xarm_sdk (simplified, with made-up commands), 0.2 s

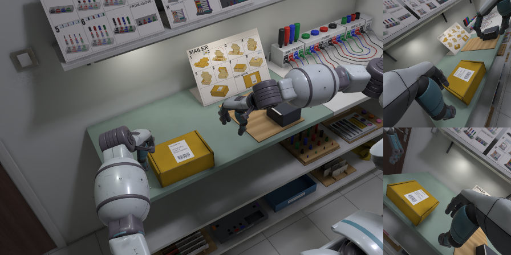R 770 132 1013, 14 2 -99, 97 21 14, 60, tips 21 18 153, 30 98 154, 6 98 155. L 790 483 1014, 8 -6 -99, -83 54 -10, 60, tips 21 -18 153, 30 -99 154, 6 -99 154. Base. Camera -107 655 1879, 71 -28 -64, -45 -88 -11
right.set_servo_cartesian([770.2, 131.7, 1013.2, 171.9, 0.4, 102.2])
right.set_gripper_position(430)
right.move_thumb(21.4, 17.6, 153.5)
right.move_index(30.2, 98.1, 154.4)
right.move_middle(5.5, 98.5, 154.7)
left.set_servo_cartesian([790.1, 483.0, 1014.0, -174.0, -0.5, -123.2])
left.set_gripper_position(432)
left.move_thumb(21.3, -17.8, 153.3)
left.move_index(30.0, -98.6, 154.3)
left.move_middle(5.8, -98.6, 154.4)
base.move(0.0, 0.0, 0.0)

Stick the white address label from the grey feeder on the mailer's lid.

finish()
